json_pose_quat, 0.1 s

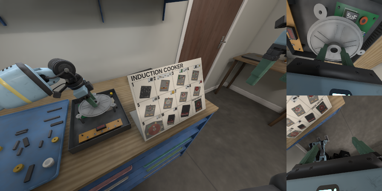R 402 -420 1155, 0 0 -100, 0 -100 0, 110. L 602 203 943, 8 -23 -97, 94 34 0, 42. Base. Camera 204 -11 1304, 75 -10 -65, -13 -99 0
{"right": {"position": [0.402, -0.420, 1.155], "rotation": [0.000, -1.000, 0.000, 0.000], "gripper": 0.110}, "left": {"position": [0.602, 0.203, 0.943], "rotation": [0.101, 0.568, 0.813, -0.073], "gripper": 0.042}, "base": [0.000, 0.000, 0.000]}

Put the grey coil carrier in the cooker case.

{"left": {"position": [0.602, 0.204, 0.938], "rotation": [0.102, 0.568, 0.813, -0.073], "gripper": 0.032}}
